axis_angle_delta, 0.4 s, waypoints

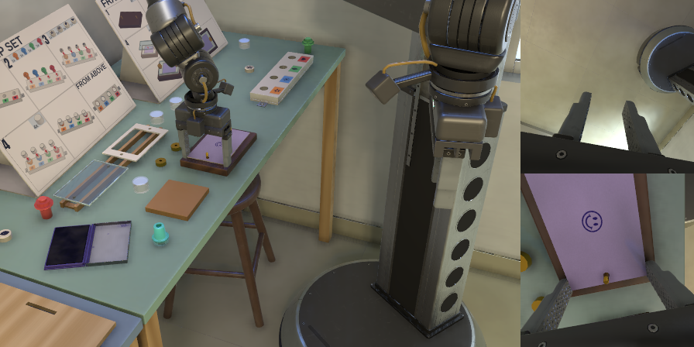R 368 -241 30, 0 0 -100, -57 82 0, 91. L 382 419 351, 0 0 -100, -68 -74 0, 40. Base. Camera 866 804 781, -43 -70 -57, -84 54 -3

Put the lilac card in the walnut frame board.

right position: 0.0 0.0 -0.1; rotation: -0.28 0.24 -0.93 0.1; gripper: 10.8
left position: 0.0 0.0 0.0
